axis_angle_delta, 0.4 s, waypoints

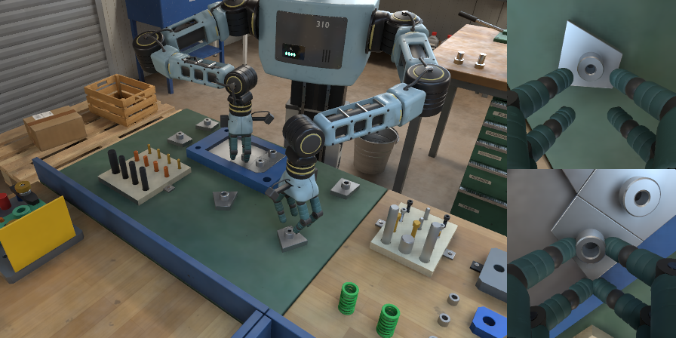R 342 -123 929, 4 -2 -100, 89 46 2, 17, tips 19 -17 131, 19 16 131, -19 7 128, -19 -5 127. L 552 102 934, 0 0 -100, -50 -86 0, 28, tips 19 22 131, 19 -22 131, -19 -22 131, -19 22 131. Base. Camera 1252 258 1570, -77 -28 -57, -35 94 1

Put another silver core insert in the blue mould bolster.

right position: 0.5 -0.6 4.6; rotation: -0.04 -0.05 1.00 5.0; gripper: 2.8; thumb: 0.0 -0.6 0.0; index: 0.0 0.6 0.0; middle: 0.0 0.6 0.0; ring: 0.0 -0.4 0.0
left position: 0.1 0.1 -2.4; rotation: 0.06 0.99 -0.10 0.1; gripper: 2.7; index: 0.0 0.0 0.0; middle: 0.0 0.0 0.0; ring: 0.0 0.0 0.0
base: 0.0 0.0 0.0
